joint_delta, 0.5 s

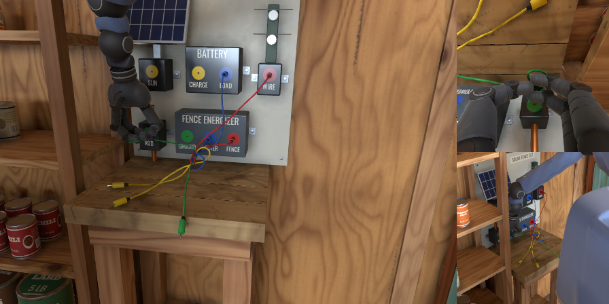R joints 107 3 -120 99 -54 -7 78, 771 172 869, 31 10 -95, -29 96 0, 0, tips 0 -11 159, 15 5 161, -15 0 157. Torso joints 675. Camera 159 -465 1093, 83 48 -29, 50 -86 2

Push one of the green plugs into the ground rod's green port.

R483509519535390470865500t500516489i500486491m500493495
